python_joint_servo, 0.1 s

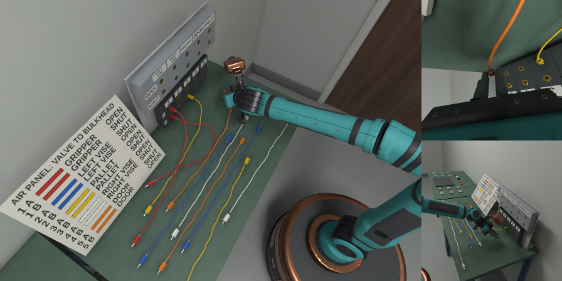R joints -1 0 111 -43 31 58, 786 -69 76, 67 -34 -65, 46 89 0, 14. Camera 429 518 897, 29 -39 -87, -78 -62 2
arm.servo_j([-0.013, -0.003, 1.932, -0.753, 0.540, 1.013])
arm.gripper.move(0.014)

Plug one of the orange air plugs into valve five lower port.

arm.servo_j([0.064, 0.005, 1.934, -0.444, 0.365, 0.563])
arm.gripper.move(0.000)
